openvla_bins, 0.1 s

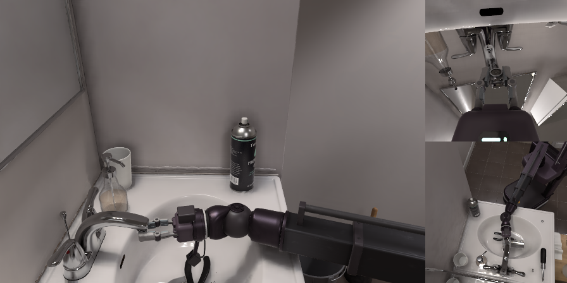R -141 185 731, -99 8 -14, 16 46 -88, 22. Camera 1423, 0 -89 -46

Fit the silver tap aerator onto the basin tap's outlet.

128 128 128 127 107 117 1
